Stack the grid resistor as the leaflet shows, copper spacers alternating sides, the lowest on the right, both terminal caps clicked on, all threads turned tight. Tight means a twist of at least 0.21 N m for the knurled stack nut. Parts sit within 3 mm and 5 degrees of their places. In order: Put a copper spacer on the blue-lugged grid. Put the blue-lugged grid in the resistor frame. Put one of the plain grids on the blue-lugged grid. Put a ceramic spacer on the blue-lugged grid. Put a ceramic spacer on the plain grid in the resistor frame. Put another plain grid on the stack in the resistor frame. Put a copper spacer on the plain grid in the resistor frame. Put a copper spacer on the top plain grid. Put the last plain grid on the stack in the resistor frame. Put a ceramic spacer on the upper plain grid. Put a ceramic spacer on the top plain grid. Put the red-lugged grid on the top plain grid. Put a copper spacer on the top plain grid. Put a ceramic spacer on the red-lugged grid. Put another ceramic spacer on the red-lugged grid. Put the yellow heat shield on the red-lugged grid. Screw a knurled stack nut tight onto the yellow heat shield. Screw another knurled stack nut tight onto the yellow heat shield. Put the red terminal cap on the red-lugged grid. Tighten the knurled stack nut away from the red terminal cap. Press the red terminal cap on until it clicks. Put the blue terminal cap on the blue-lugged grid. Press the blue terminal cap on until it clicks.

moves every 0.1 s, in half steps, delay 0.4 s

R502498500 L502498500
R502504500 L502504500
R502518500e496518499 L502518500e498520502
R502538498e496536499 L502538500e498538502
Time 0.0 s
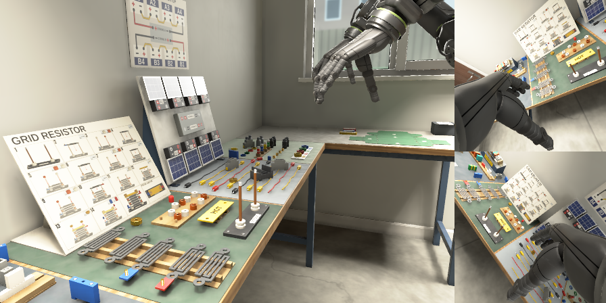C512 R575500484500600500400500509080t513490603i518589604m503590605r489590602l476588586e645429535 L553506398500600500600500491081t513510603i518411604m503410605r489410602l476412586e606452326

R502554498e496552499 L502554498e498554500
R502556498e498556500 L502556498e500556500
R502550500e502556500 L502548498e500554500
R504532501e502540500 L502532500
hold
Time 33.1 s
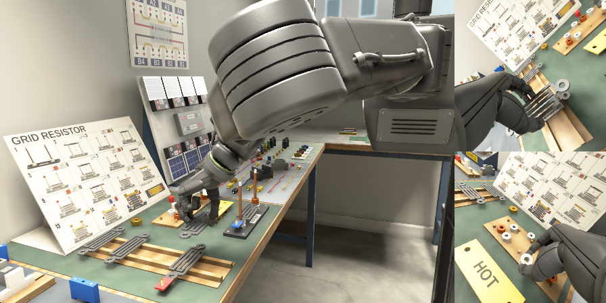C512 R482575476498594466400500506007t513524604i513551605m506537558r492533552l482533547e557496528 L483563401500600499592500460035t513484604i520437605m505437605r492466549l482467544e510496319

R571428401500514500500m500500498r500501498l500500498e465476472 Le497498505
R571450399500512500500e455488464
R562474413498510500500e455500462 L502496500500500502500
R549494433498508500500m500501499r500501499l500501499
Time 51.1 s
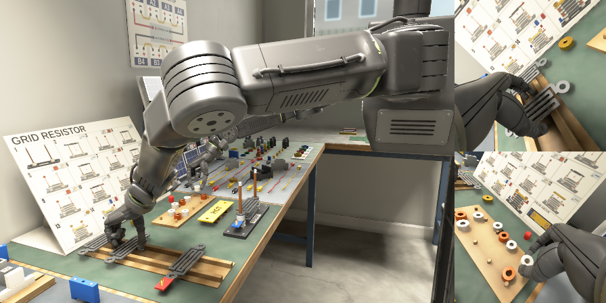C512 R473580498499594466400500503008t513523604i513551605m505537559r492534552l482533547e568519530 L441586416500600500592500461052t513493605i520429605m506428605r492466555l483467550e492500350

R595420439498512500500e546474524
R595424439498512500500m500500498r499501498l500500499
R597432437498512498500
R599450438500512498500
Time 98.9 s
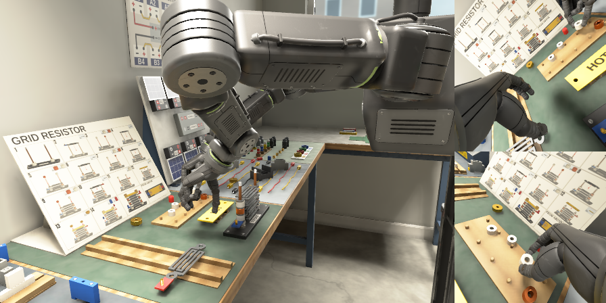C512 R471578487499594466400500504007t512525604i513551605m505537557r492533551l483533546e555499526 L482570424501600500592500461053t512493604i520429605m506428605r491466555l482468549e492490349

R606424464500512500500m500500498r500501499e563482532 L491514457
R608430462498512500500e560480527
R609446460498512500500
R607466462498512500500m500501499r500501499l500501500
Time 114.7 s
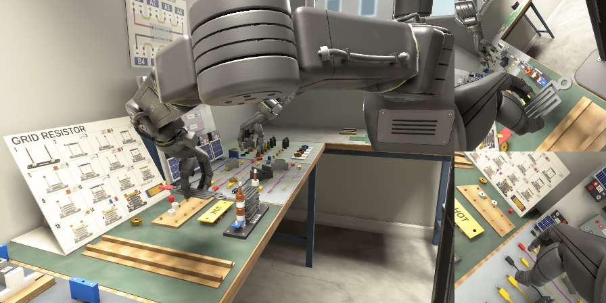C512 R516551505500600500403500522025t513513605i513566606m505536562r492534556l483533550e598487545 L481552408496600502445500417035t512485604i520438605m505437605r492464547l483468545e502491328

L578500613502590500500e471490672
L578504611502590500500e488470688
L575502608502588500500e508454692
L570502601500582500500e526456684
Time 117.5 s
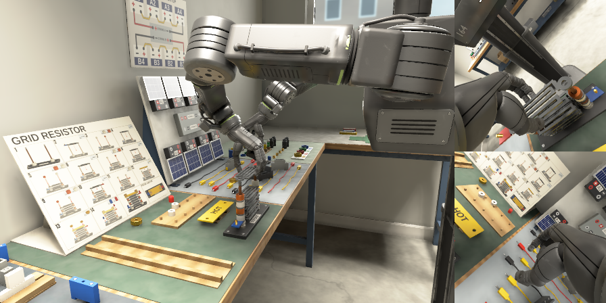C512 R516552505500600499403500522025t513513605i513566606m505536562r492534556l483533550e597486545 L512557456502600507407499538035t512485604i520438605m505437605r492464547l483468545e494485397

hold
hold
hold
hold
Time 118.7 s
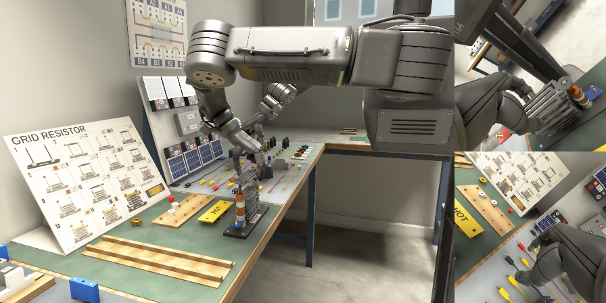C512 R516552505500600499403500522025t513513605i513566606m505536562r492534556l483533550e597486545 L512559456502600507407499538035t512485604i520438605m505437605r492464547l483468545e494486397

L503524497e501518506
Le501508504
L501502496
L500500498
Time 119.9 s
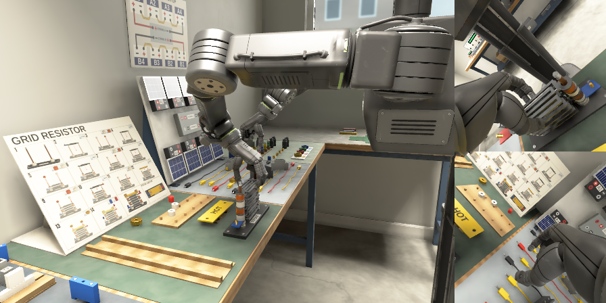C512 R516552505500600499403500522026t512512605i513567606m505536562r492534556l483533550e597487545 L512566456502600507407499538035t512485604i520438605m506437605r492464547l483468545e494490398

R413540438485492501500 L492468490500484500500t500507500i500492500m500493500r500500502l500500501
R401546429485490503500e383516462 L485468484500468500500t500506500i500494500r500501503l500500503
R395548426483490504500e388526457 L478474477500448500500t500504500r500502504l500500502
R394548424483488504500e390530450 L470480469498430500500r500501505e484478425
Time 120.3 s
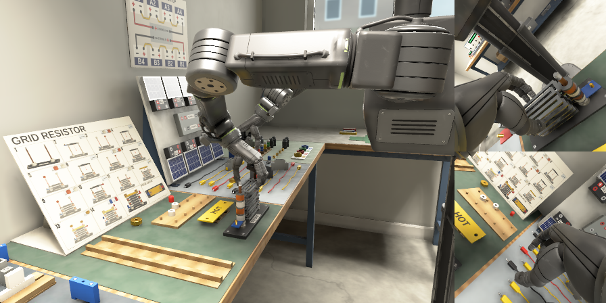C512 R512554502499600497402500521028t512511605i513567606m505536562r492534556l483533550e593487544 L512565456502600507407500537040t512488604i520435605m506435605r492464547l483468545e494490398

R394550424481488504500e398538443 L466486466498418498500l500500501e483490408
R394548424481488504500 L464486466498412498500r500500503e485498399
R394550424481490504500 L464488468498408498500t500499500l500500501e490504395
R393548426483490504500 L462488465498408500500r500500502l500500501e496502395
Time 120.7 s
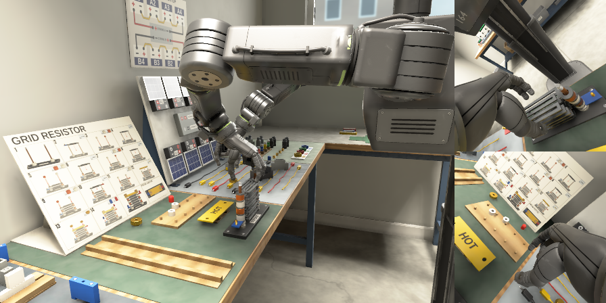C512 R496561492499599488401501516028t512511605i513568606m505536562r492534556l483533550e576489539 L509560454501600507402500519052t512493605i520429605m506428605r492466551l482468548e492487393

R397548427483490504500 L462488465498408500500
R401546429483490504500 L463488463500410500500
R413540438485492505500 L465488462500410498500l500499501
R429530452489494506500 L466488460500410498500
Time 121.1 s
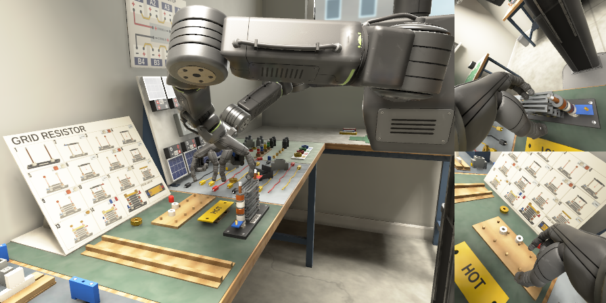C512 R478570479500597477400502509028t512511605i513568606m505536562r492534556l483533550e559495530 L502558449498600506405500470052t512493604i520429605m506428605r492466554l482468549e490485377

R451518469493496505500 L467488456500408498500e521472423
R475510484 L467488452498408498500e524470427
L468488448500408498500e527472432
L469488444500410498500e528474435
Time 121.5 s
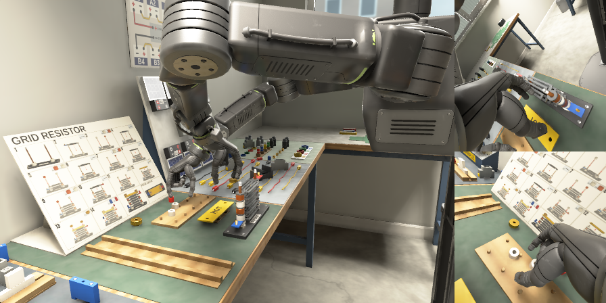C512 R462577468500595468400501503028t512511605i513568606m505536562r492534556l483533550e546502516 L496557443496600504432500426052t512493604i520429605m506428605r492466556l482468550e490483361

L472488441501410496500e530494429
L474488439501410496500e530528418
L473490437503408497500e533552415
L471490436502406498500
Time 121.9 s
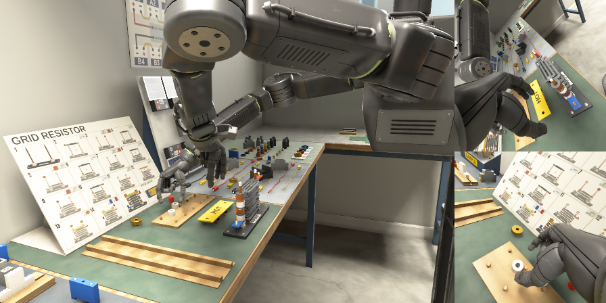C512 R457579465499594466400500501028t512511605i513568606m505536562r492534556l483533550e542506510 L490555434496600501478500402052t512493604i520429605m506428605r492466556l482467550e494477348

L469490434502406500500
L469490434502408500500
L471490434500410500500
L473490435500412498500
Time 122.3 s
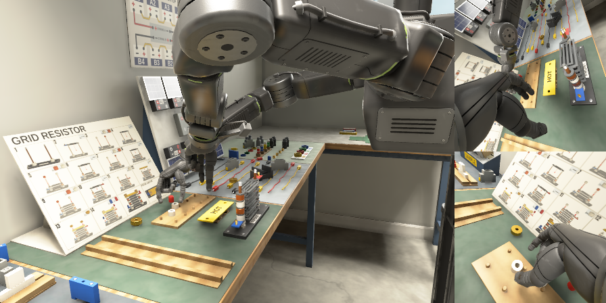C512 R457579465499594466400500502028t512511605i513568606m505536562r492534556l483533550e542506509 L485554424498600500528500404052t512493604i520429605m506428605r492466556l482467550e499479335

L476492442500422498500
L480492451500436500500e508502491
Re498500498 L487496466500456500500e502496498
hold
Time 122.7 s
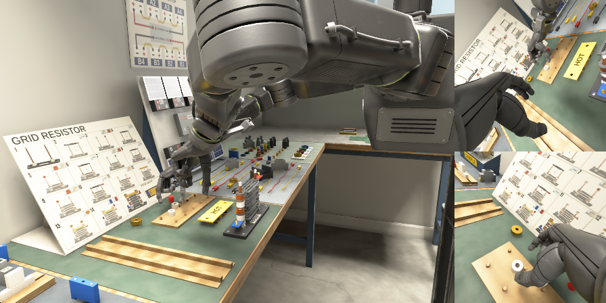C512 R457579465499594466400500502028t512511605i513568606m505536562r492534556l483533550e542506509 L480552413499600500572501430052t512493604i520429605m506428605r492466556l482467550e505486325

hold
L502498498
hold
hold
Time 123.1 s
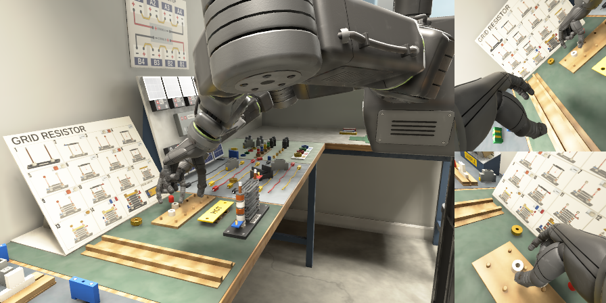C512 R457579465499594466400500502028t512511605i513568606m505536562r492534556l483533550e542506510 L477551406499600501590501457052t512493604i520429605m506428605r492466556l482467550e507487322

hold
hold
L503498503
R506496501 L505498505
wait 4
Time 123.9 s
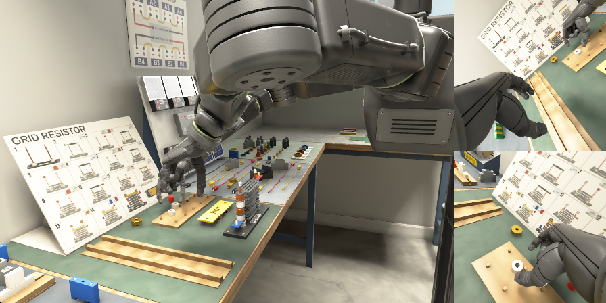C512 R457579465499594466400500502028t512511605i513568606m505536562r492534556l483533550e542506509 L476551405500600500592501461052t512493604i520429605m506428605r492466556l482467550e507487322

R503512497498500500500t500503500i500497500
R504524493t500505500i500495500
R504534491t500505500i500495500 L502500500
R504536489t500505500i500494500
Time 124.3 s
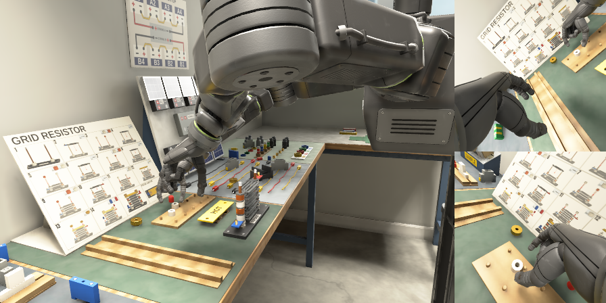C512 R457579465499594466400500502028t512511605i513568606m505536562r492534556l483533550e542505510 L477551405500600500592501461052t512493604i520429605m506428605r492466556l482467550e506487323

R504530491t500504500i500494500
R504522491t500504500i500493500
R505512497500500500500t500504500i500493500
Rt500504500i500493500
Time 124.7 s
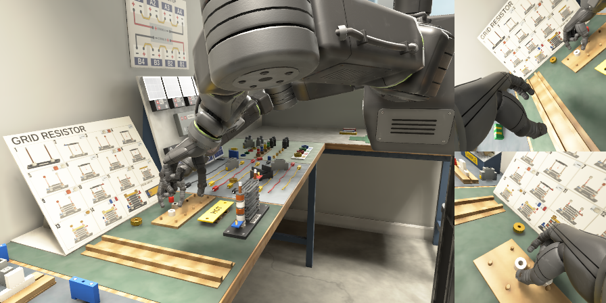C512 R457582464499594466400500502022t513515605i513563606m505536562r492534556l483533550e542508509 L477551405500600500592501460052t512493604i520429605m506428605r492466556l482467550e506487323

R504500499t500505500i501493500
Rt500505500i501493500
Rt500502499i500495498
R504496501t501507498i501491497m500500499r500500498l500500499
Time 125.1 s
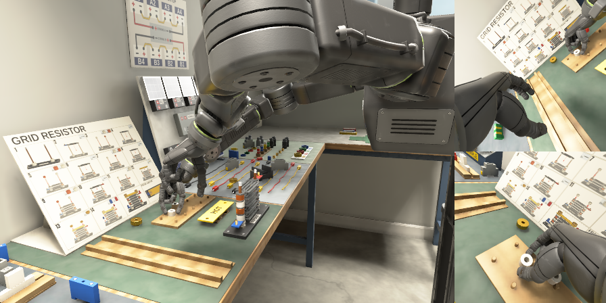C512 R457587463500594466400500501012t513521605i513554606m506536562r492534556l483533550e542511506 L476551405500600500592501460052t512493604i520429605m506428605r492466556l482467550e506487323

R506484501t501513496i502487495m500500497l500500498
R512468503t501515496i502487495r500500497
R534452503500504500500t501516496i502486495m500500497l500500498
R562444507500506500500t502515496m500500497r500500498l500500498
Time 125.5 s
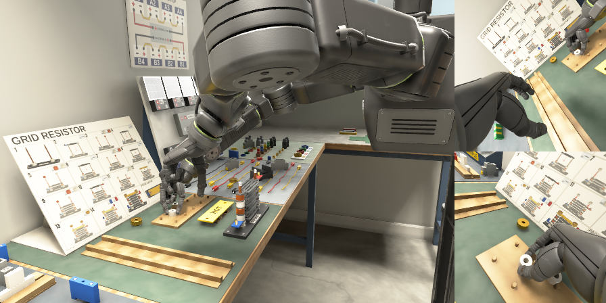C512 R457587463500594466400500501009t512521605i513550606m506536562r492534556l483533550e542511506 L477551405500600500592501461052t512493604i520429605m506428605r492466556l482467550e506487323

R590438509500508500500r500500498e547454578
R608430513498510500500m500500497r500500498l500500498
R616426513498512500500
R620424514498512500500m500500498r500500498l500501498
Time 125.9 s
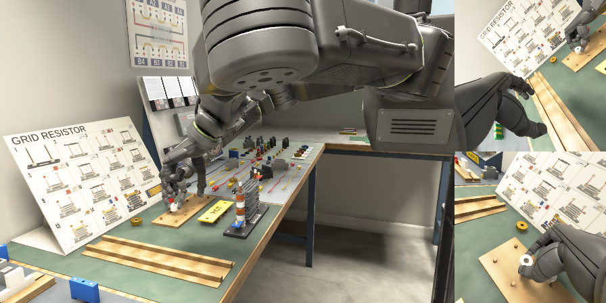C512 R460582463499594466400500502007t512523604i513550606m506537558r492534553l482533548e542508509 L476551405500600501592501460052t512493604i520429605m506428605r492466556l482467550e506487323

R620426514500512500500
R620426514500512500500m500501498r500500498l500501498e579468562 L502498500
R622428514500512500500e580464556
R624432515498512498500e583470551
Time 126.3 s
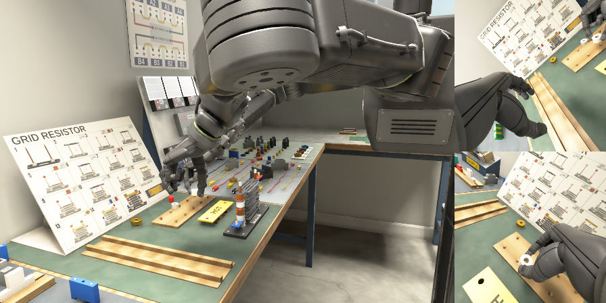C512 R474572465497594466400500508008t513523604i513550606m506537555r492533551l482533546e552502523 L477551405500600501592501460052t512493604i520429605m506428605r492466556l482467550e506487323

R624446515498510498500r499501499l500501499e583480543
R620460514500510498500e582488538
R602476510500508498500
R578488507500506498500
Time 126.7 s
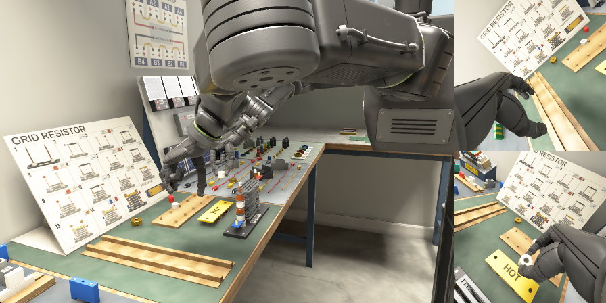C512 R495559467494594466401499516008t513523604i513550606m506538553r492533548l482534543e566497534 L476551405500600501592501460052t512493604i520429605m506428605r492466556l482467550e506487323

R548496504r500501499
hold
hold
hold
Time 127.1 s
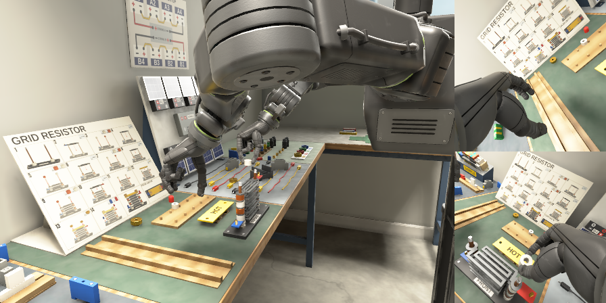C512 R511553469492594466402499521008t513523604i513550606m506538553r491534548l482535543e579495541 L477551406500600500592501460052t512493604i520429605m506428605r492466556l482467550e506487323

hold
hold
hold
hold
hold
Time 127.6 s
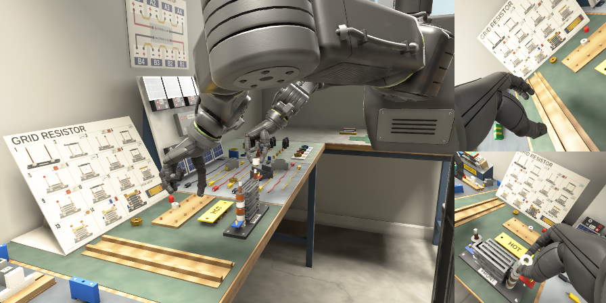C512 R517552470492594466403500522008t513523604i513550606m506538553r492535547l482535543e583495542 L476551406500600500592501460052t512493604i520429605m506428605r492466556l482467550e506487323

hold
R498506498500502500500
R497510497
R497514497
R498514498
R500518498
R502522498
R502530498
R502534500
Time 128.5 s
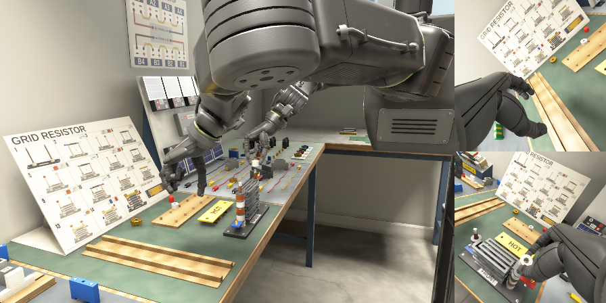C512 R517554469492594466403500523008t513523604i513550606m506538553r492535547l482535543e582496542 L477551406500600500592501461052t512493604i520429605m506428605r492466556l482467550e506487323

R502536500
R502532500
R502522498
R502512498
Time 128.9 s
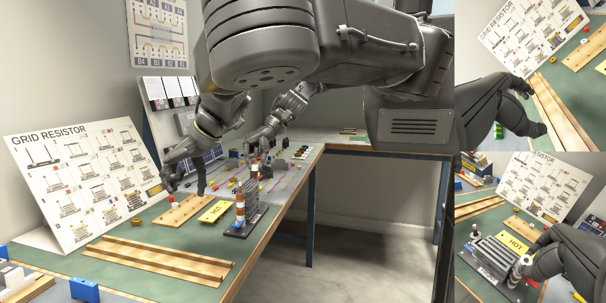C512 R516557469492594466403500523008t513523604i513550606m506538553r492535547l482535543e582498541 L477551406500600500592501460052t512493604i520429605m506428605r492466556l482467550e506487323

hold
hold
R502500500
hold
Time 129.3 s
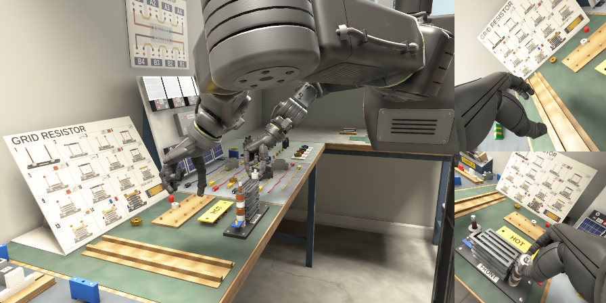C512 R516562469492594466403500523008t513523604i513550606m506538553r492535547l482535543e581502541 L476551406500600500592501460052t512493604i520429605m506428605r492466556l482467550e506487323

Rt501507498i501493498
Rt499500500i500499500
Rt500499500i500501500
Rt500499500i500502500
R502492502t500498500i500502500
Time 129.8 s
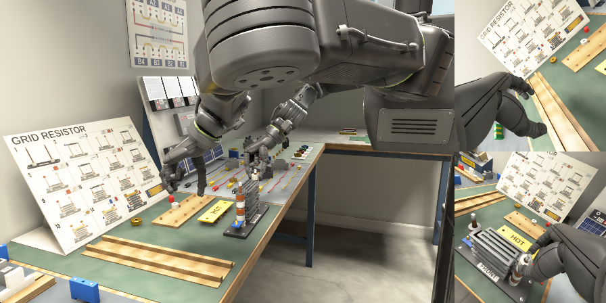C512 R516563469492594466403500523008t513523604i513550606m506538553r492535547l482535543e581502541 L477551406500600500592501461052t512493604i520429605m506428605r492466556l482467550e506487323

R502478509t500498500i499503500e507480506
R496470528500504502500t500492500i499510499m500500502r500499503l500499503e519474508
R485470552500510502500t500488500i500515499m500497504l500499502e530468513
R465480576500518500500t500491500m500499506r500499506l501498505
R443492592500526500500t500497500m500500505l500499503
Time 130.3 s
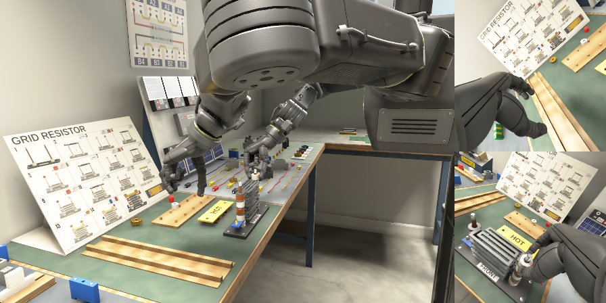C512 R516563469492594466403500523011t512521605i513552606m506538553r492535547l482535543e581502541 L477551406500600500592501460052t512493604i520429605m506428605r492466556l482467550e506487323

R421508583500532500500i500502500m499501505r500499503l500500503
R399526552500536500500r500500502l500500501
R384542516500536500500m500500502l500500501e400528460
R374550487500534500500l500500501e379536443
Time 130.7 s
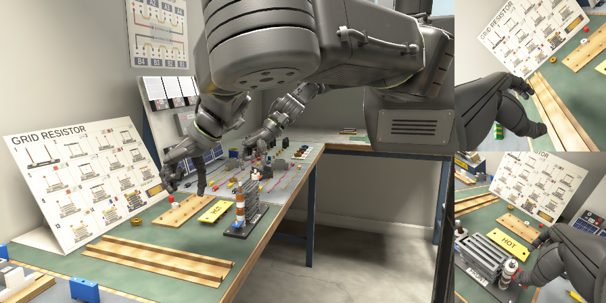C512 R515559474491594467403500526025t512512605i512564605m506536556r492534550l482534545e585498543 L477551405500600500592501460052t512493604i520429605m506428605r492466556l482467550e506487323

R371556472502534502500r500500501e372540427
R372556466502534502500
R375556465502532502500l501499501
R379556464502532502500
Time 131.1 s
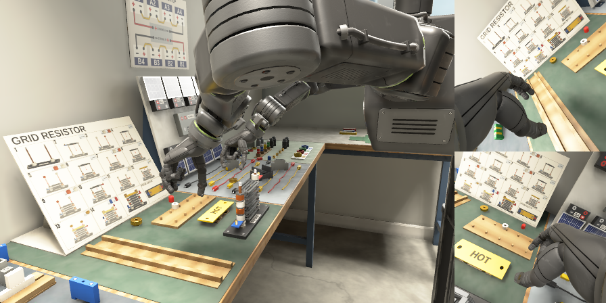C512 R499562487485594468410501544029t512511605i513568605m505536562r492533554l482533548e579499540 L477551406499600500592501461052t512493604i520429605m506428605r492466556l482467550e506487323

R393550467500528502500
R414540471500522502500
R445526482502516502500
R472512490
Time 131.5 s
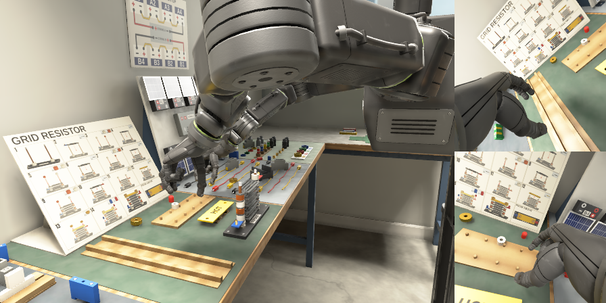C512 R480570484480594472419501558029t512511605i513568605m505536562r492533555l482534549e560505529 L476551405500600500592501461052t512493604i520429605m506428605r492466556l482467550e506487323

hold
hold
R502500498
hold
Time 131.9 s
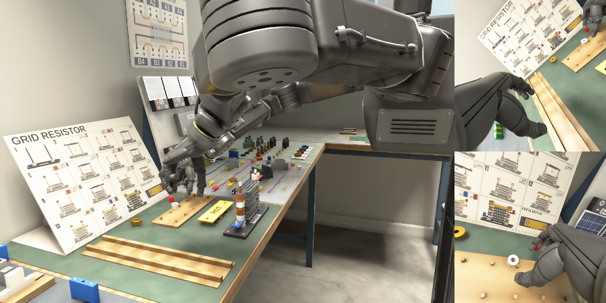C512 R462579479476594475429501570029t512511605i513568605m505536562r492533555l482533550e548512515 L476551405500600500592501461052t512493604i520429605m506428605r492466556l482467550e506487323

R502502498t500503500i500497500
R498512498t500505500i500495500e490502488
R495522495t500505500i500495500
R491530492t500505500i500495500
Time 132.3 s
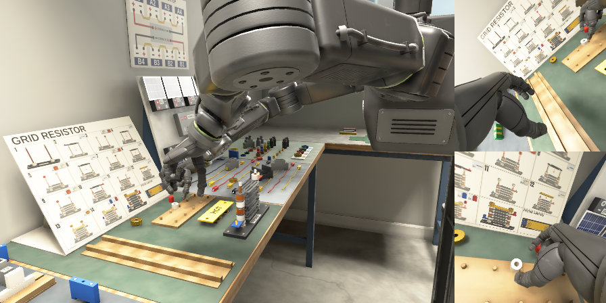C512 R460579478475594476430500572029t512511605i513568605m505536562r492533555l482533550e547513513 L476551405500600500592501460052t512493604i520429605m506428605r492466556l482467550e506487323

R492532490t500504500i500495500
R493528492t500505500i500496500
R497522495t500505500i500496500
Rt500505500i500495500
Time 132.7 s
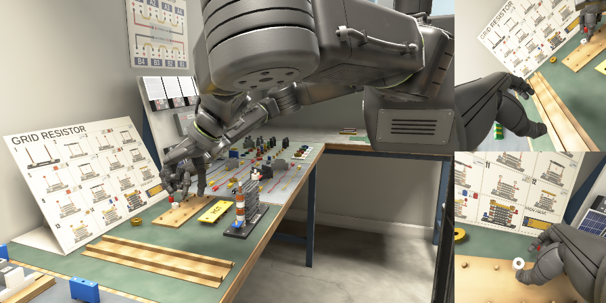C512 R460581478475594476430500572023t512515605i513564605m505536562r492533555l482533550e546513512 L476551405500600500592501461052t512493604i520429605m506428605r492466556l482467550e506487323

R502504498500500500500t500505500
R502500500t500505500i500495500
Rt500505500i500495500
Rt500502500i500499500
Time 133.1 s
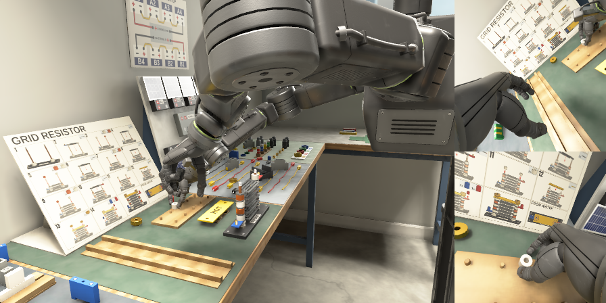C512 R458586476475594476430500572014t512521605i513558605m506536562r492533555l482533550e545516509 L476551405500600500592501460052t512493604i520429605m506428605r492466556l482467550e506487323

R504496501t501506498i501495498
R504484499t501511496i502490496m500500498r500500498l500500498
R509468496500498500500t501514495i502487495m500500497
R526452483500490500500i502488496r500500497l501500498
R548440469500484500500m500500497l501500498e514464538
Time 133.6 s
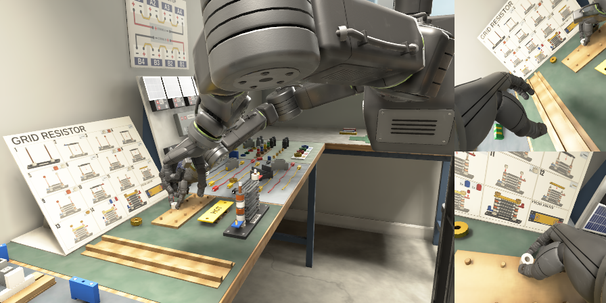C512 R458587476475594476430500572008t513525605i513554606m506536562r492533555l482533550e544517508 L476551405500600501592501461052t512493604i520429605m506428605r492466556l482467550e506487323

R569432454498476500500r500500498e520458547
R583426446498472500500m500500497r500500498l500500498e522454548
R591424440498468500500e525454546
R594422436500466500500m500500497r500500498l500500498e526454542
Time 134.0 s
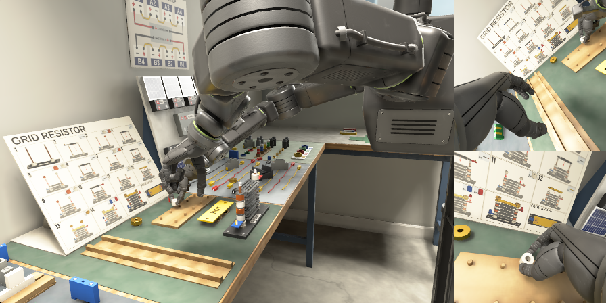C512 R458584476476594476430500571006t513526604i513553605m506537560r492533554l482533548e545515510 L476551405500600500592501460052t512493604i520429605m506428605r492466556l482467550e506487323

R594420434500466500500e521458533
R594420434500466498500e518456529
R596424435500466498500m500501498r500501498l500501499e514456521
R598430433500466498500e511460517
